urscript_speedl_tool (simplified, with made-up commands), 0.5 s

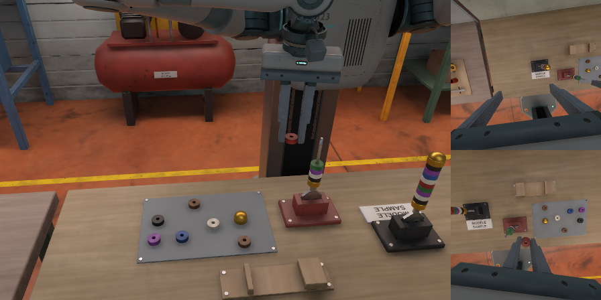R 126 383 603, 0 100 0, -99 0 13, 24. L 459 230 578, 0 100 0, -99 0 -13, 128. Camera 1333, 0 57 82, 100 0 0

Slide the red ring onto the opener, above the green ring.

right: speedl(in_tool([0.017, -0.089, -0.027, 0.00, 0.00, 0.00]), a=5)
right: rq_move(215)
left: speedl(in_tool([0.000, -0.002, 0.000, 0.00, 0.00, 0.00]), a=5)
left: rq_move(0)
